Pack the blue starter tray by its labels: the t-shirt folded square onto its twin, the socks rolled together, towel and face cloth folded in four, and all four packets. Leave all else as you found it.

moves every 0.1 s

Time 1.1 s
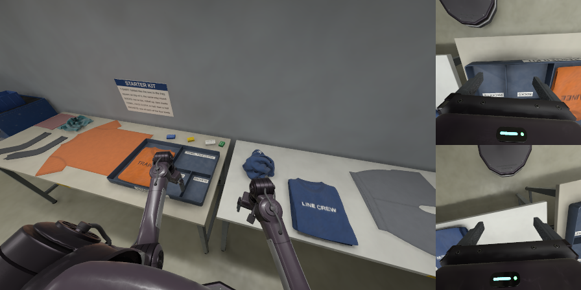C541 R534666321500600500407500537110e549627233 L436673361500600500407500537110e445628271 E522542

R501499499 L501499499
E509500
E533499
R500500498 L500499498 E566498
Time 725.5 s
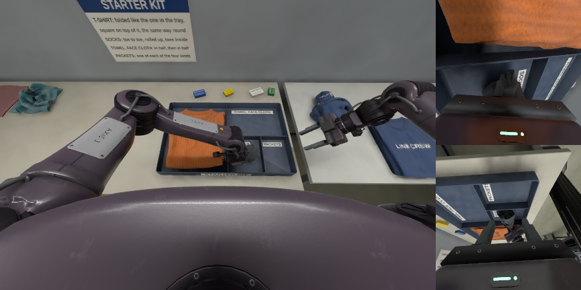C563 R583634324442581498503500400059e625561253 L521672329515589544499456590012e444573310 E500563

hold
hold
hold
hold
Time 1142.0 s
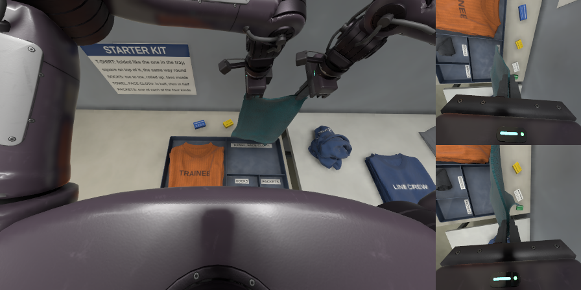C563 R566596349493597523501477597005e615526274 L522596349504597524499476597003e452514305 E500563

R486488503502500499500 L484489502501500500500e492490496
R484496505 L483496503e493489495
R483499504 L482499503501500500500e490492497
R482499503 L480500502
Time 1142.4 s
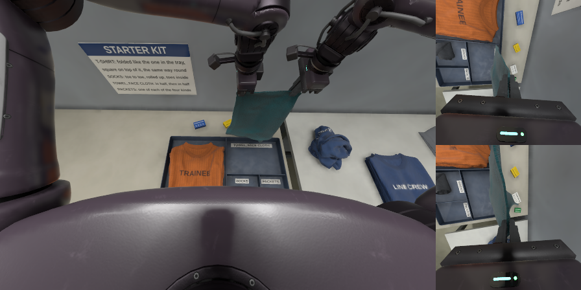C563 R559594351494597524501476597005e612523278 L515594350504597525499475597003e447509303 E500563

R480499502 L478499502
R477499502 L476499501
R475499502 L475499502
R474499503 L474499502500500501500
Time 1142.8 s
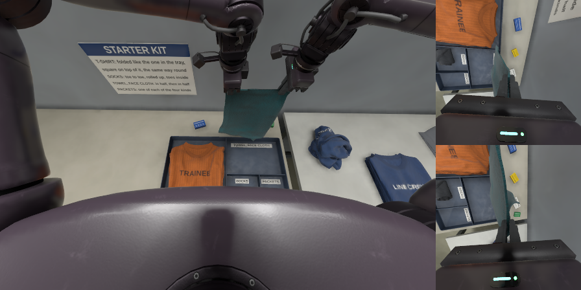C563 R550594352494597524501476597005e607521283 L505594352504597525499475597003e438509303 E500563

R474499503 L473500502
R473499502 L472500502
R471498502 L470499502
R468498502 L468499503e477499495
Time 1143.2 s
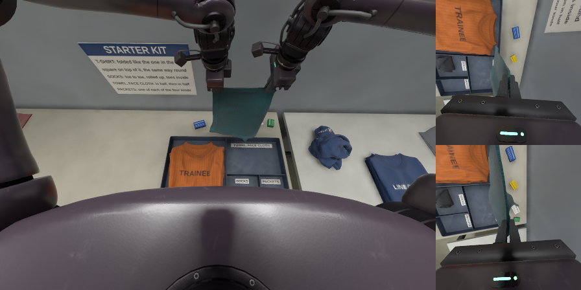C563 R538594354494597524501476597005e600519290 L493594353503597525499475597003e428509302 E500563

R466499502e476493517 L467499503e477499494
R465499502e474493517 L465499502e475501493
R463499502 L464499502e474502493
R462499501 L463499503e474502492
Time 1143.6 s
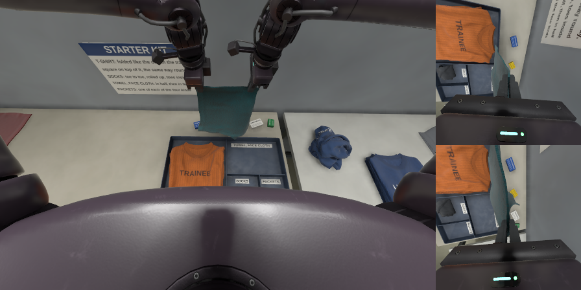C563 R522594355494597524501476597005e589516297 L478594355503597525499475597003e417509298 E500563

R462499502 L463499503e474507493
R468500501e472495511 L469499502
R477499500e477491505 L478500501
R489498499e487493502 L489499500
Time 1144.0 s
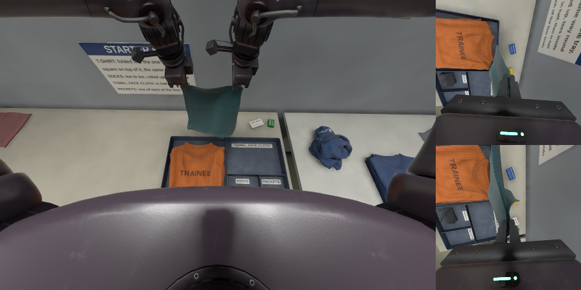C563 R511594356494597524500476597005e578513301 L467594356504597525499475597003e408510294 E500563

hold
R503499499
hold
hold
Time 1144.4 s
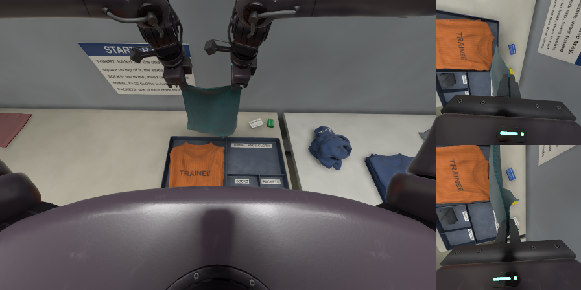C563 R510594356494597524501476597005e576512302 L466594356503597525499475597003e406511294 E500563

hold
R500499498 L500499498
R501499498 L501499498
hold
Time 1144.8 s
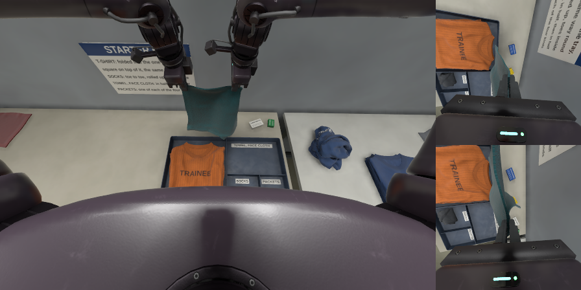C563 R510594356494597524501476597005e577512301 L467594356503597525499475597003e407510295 E500563

hold
hold
B500503500
B500508500
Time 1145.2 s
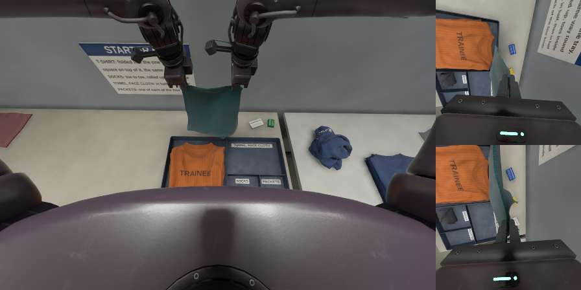C563 R510594356494597524501476597005e577512301 L466594356503597525499475597003e406510295 E500563

B500515500
B500521500
B499526500
L496499499500500499500 B499531500
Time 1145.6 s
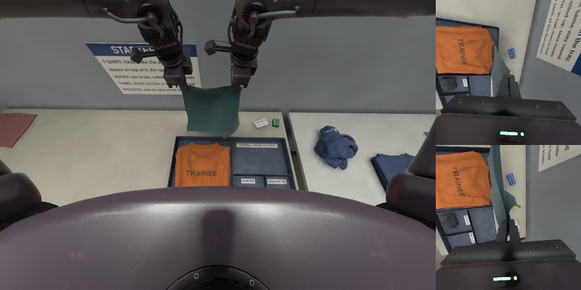C563 R510594356494597524501476597005e578512301 L466594356503597525499475597003e407511294 E500563

L498499498 B499537500
B500541500
B499545500
B499549500
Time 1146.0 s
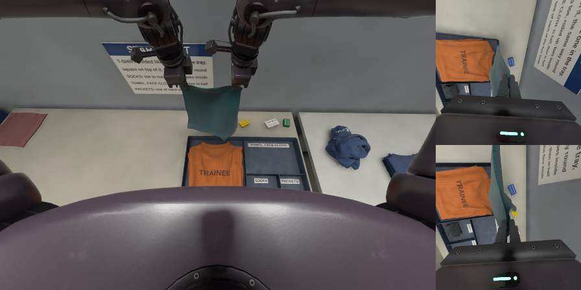C563 R510594356494597524501476597005e579512301 L466594356503597525499475597003e408511295 E500563

B499553500
B499556500
B499558500
B499560501
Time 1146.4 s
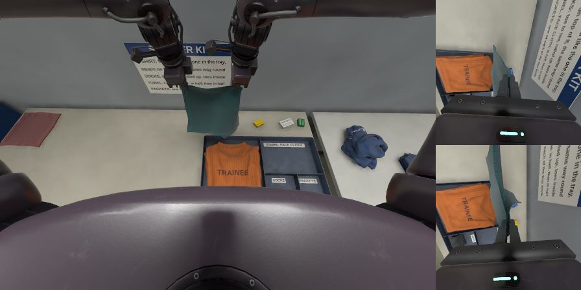C563 R510594356494597524501476597005e580512301 L467594356504597525499475597003e410511295 E500563

B499561501
B499562500
B499562500
B499562500
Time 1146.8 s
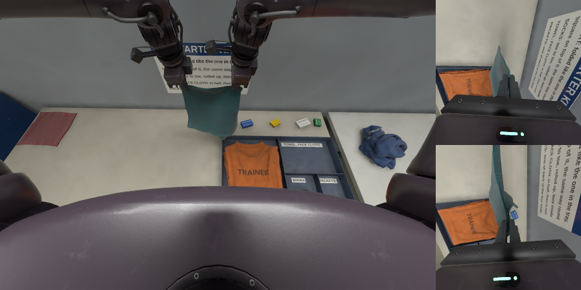C563 R510594356494597524501476597005e581512301 L467594356504597525499475597003e410511295 E500563

B499561500
B499560500
B499557500
B499555500
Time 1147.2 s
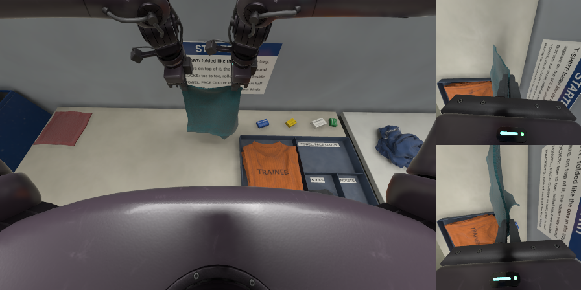C563 R511594356494597524501476597005e581512301 L467594356504597525499475597003e410511295 E500563

B499552500
B499548500
B499544501
B499540501
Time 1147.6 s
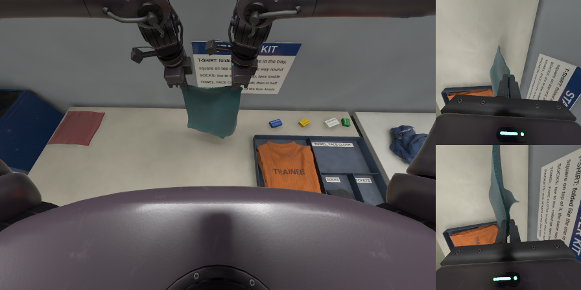C563 R511594356494597524501476597005e580512301 L467594356504597525499475597003e409511295 E500563

B500535500
B500530500
B500524500
B499519500
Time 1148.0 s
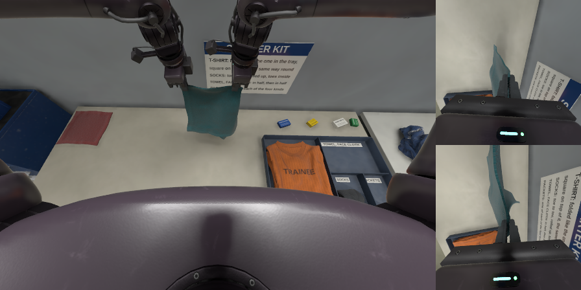C563 R511594356494597524501476597005e579512301 L467594356504597525499475597003e409511295 E500563

B499513500
B500507500
hold
hold
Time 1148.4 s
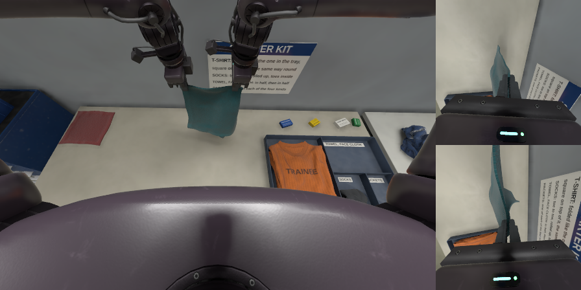C563 R511594356494597524501476597005e578512301 L467594356504597525499475597003e407511295 E500563

hold
hold
hold
hold
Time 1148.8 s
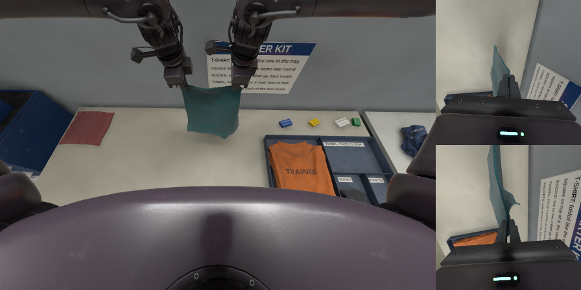C563 R510594356494597524501476597005e577512301 L467594356504597525499475597003e406511294 E500563

hold
hold
hold
hold
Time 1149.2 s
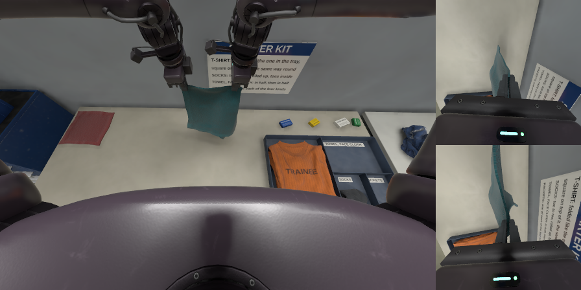C563 R510594356494597524501476597005e577512301 L467594356504597525499475597003e406511295 E500563

hold
hold
hold
hold
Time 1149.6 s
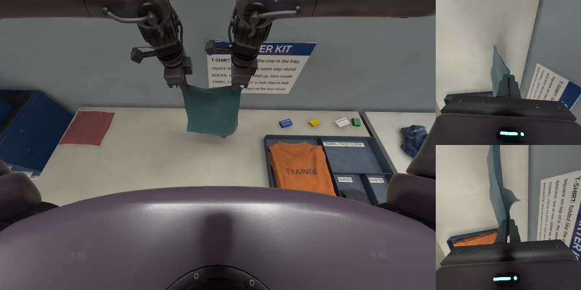C563 R510594356494597524501476597005e577512301 L467594356504597525499475597003e406511294 E500563

hold
hold
hold
hold
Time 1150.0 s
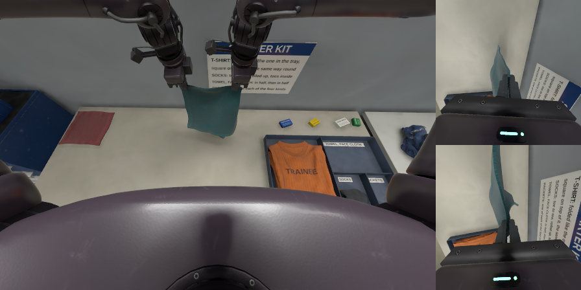C563 R510594356494597524501476597005e577512301 L467594356504597525499475597003e406511294 E500563

hold
hold
hold
hold
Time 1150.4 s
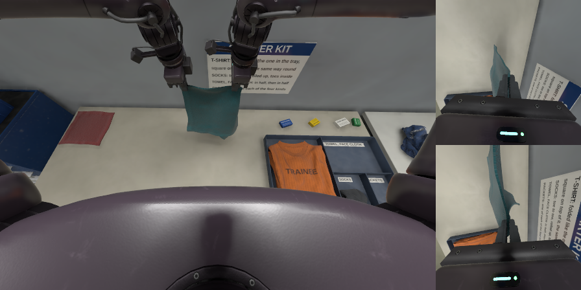C563 R510594356494597524501476597005e577512301 L467594356504597525499475597003e406511294 E500563

hold
hold
hold
hold
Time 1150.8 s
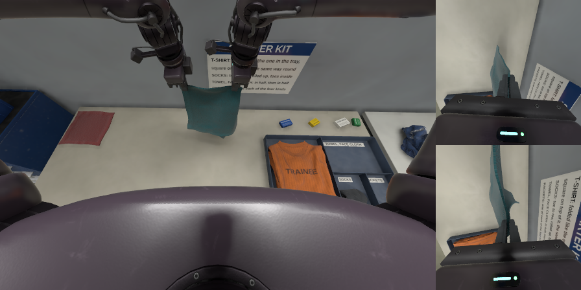C563 R510594356494597524501476597005e577512301 L467594356504597525499475597003e406511294 E500563

hold
hold
hold
hold
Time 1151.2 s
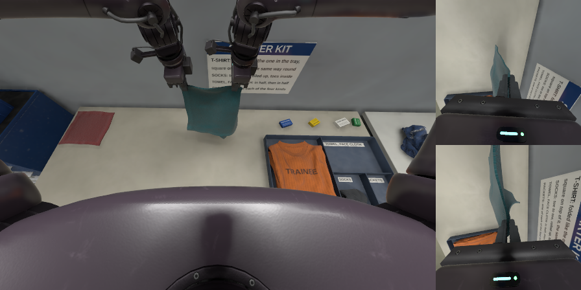C563 R510594356494597524501476597005e577512301 L467594356504597525499475597003e406511294 E500563

hold
hold
hold
hold
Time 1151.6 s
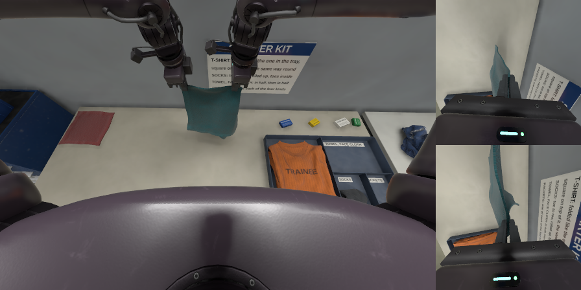C563 R510594356494597524501476597005e577512301 L467594356504597525499475597003e406511294 E500563

hold
hold
hold
hold
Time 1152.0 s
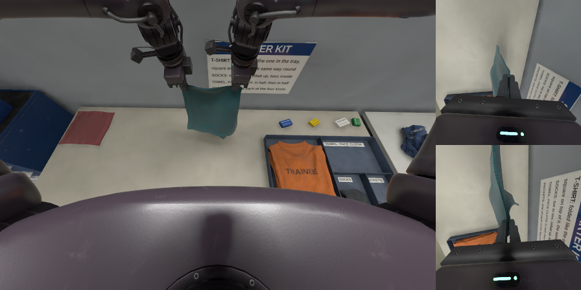C563 R510594356494597524501476597005e577512301 L467594356504597525499475597003e406511294 E500563

hold
hold
hold
hold
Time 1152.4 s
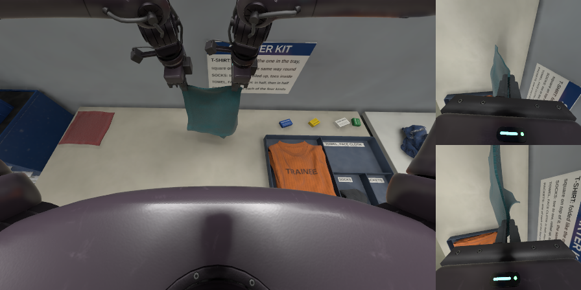C563 R510594356494597524501476597005e577512301 L467594356504597525499475597003e406511294 E500563

hold
hold
hold
hold
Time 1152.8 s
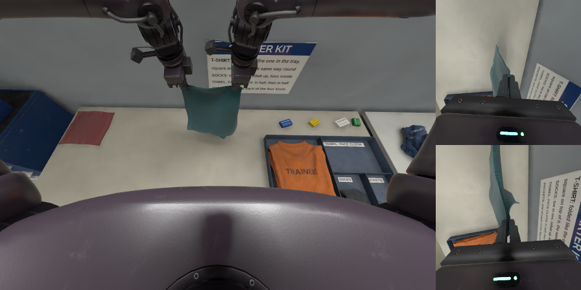C563 R510594356494597524501476597005e577512301 L467594356504597525499475597003e406511294 E500563

hold
hold
hold
R496499501 L496499500
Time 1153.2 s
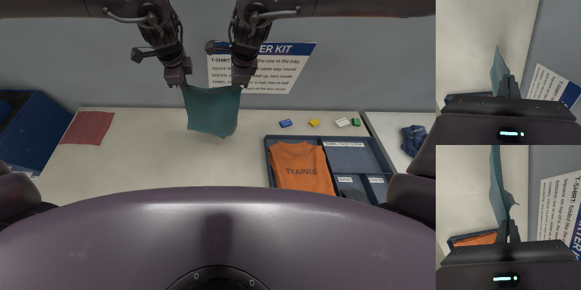C563 R510594357494597524501476597005e577512301 L466594356504597525499475597003e406511295 E500563

R492499503 L491499502
R486499505501500500500 L486499505501500500500
R482499506502500500500 L482499507
R481499507 L480499508501500500500
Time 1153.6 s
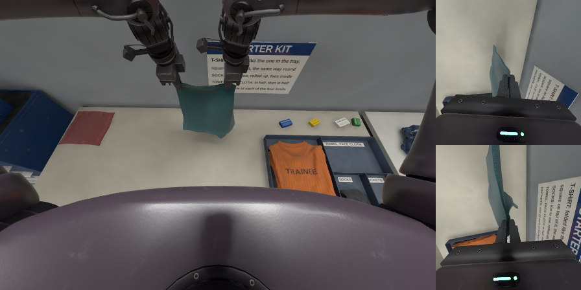C563 R505594359494597525500475597005e571513303 L461594359504597526499475597003e403512293 E500563

R481499507502500500500 L481499507502500500500
R482499507 L482499506
R483499507 L482499506501500501500
R483499507502499501500 L482499507501500501500
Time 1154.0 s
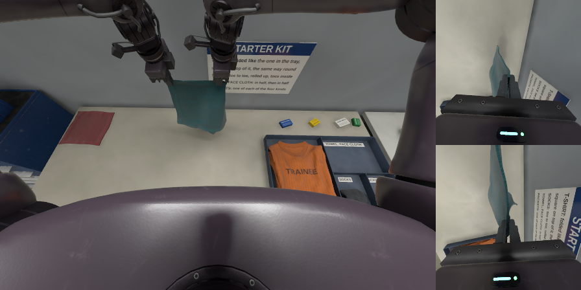C563 R497594363494596527500473596005e563513306 L453594362503596527499473596003e399513291 E500563

R483499508 L482500508502500500500
R483499508 L482500507e495501497
R483499507501500500500 L482499506
R486499505502500500500 L485498505501499500500
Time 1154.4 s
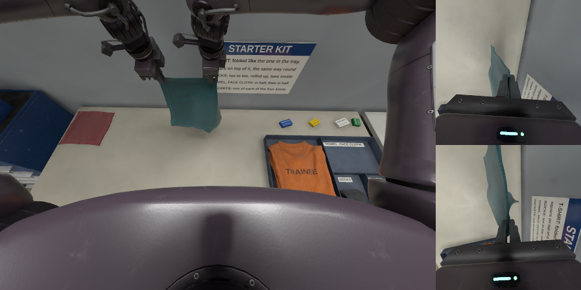C563 R488594367493596528499471596005e555514307 L443595366504596529498471596003e396514288 E500563

R491499503 L490499503
R497499501 L497499501501500501500
hold
hold
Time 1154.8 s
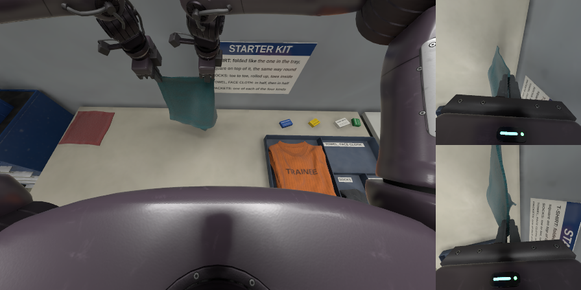C563 R486595368493595529499471596005e553515307 L442595367503595530498470596003e396514288 E500563

hold
hold
hold
hold
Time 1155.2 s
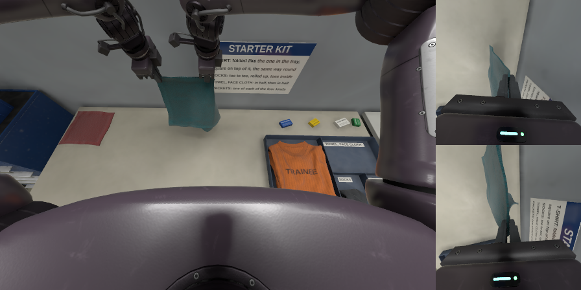C563 R486595368493595529500471596005e552515307 L441595367503595530498470596003e395514288 E500563

R502500498
L502499498
hold
hold
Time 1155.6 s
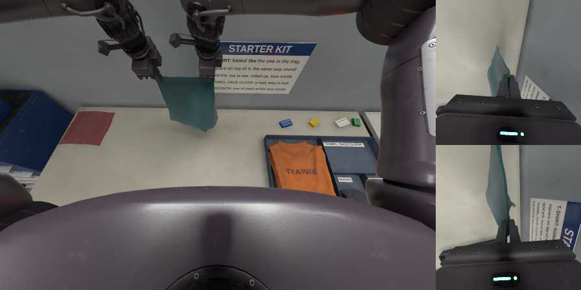C563 R486595368493595529500471596005e553515307 L442595367503595530498470595003e395514288 E500563

hold
hold
R501502498e496504500 L501502498e503504502
R501509498e496511500 L501509498e503511502
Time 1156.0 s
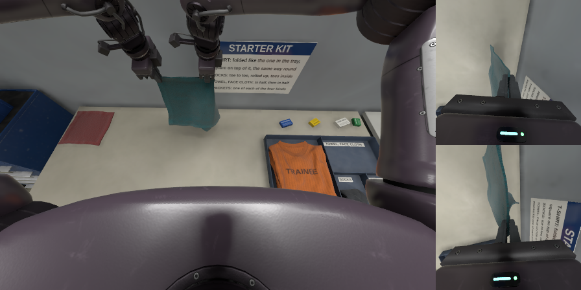C563 R486595368493595529500471596005e552514307 L442595367503595530498470596003e395513288 E500563

R502516499e497519501 L501516499e502518503
R502522499e498523502 L501522499e502522504
R502524499e498524502 L501524499e502523504
R502523499e497524502 L501523499e502522503
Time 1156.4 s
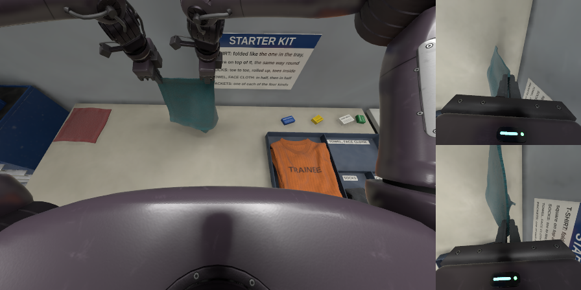C563 R486596368493595529500471596005e552514307 L441596367503595530498470596003e395514288 E500563

R501519498e497522501 L501519498e502521502
R501518498e497522501 L502518498e502521502
R501518498e497522501 L502518498e502521502
R502519498e497522501 L501519498e502521503
